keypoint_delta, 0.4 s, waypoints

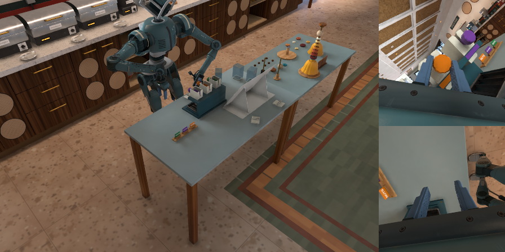R -215 1181 1681, 1 100 -1, -70 1 72, 48. L 42 1202 1867, 1 -35 -94, -48 82 -31, 32. Base. Camera 1362, -2 66 75, 100 2 0

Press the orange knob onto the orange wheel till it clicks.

R500500500 L492501492519484507500514496 B500500500
